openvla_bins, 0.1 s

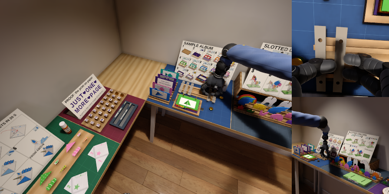R 478 -20 1063, 1 66 75, -91 -30 28, 11, tips 0 -19 158, 15 15 160, -15 15 160. Base. Camera 1587, 0 -66 -75

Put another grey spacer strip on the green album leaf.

128 127 127 128 128 128 0 128 128 128 128 128 128 128 128 128 128 128 128
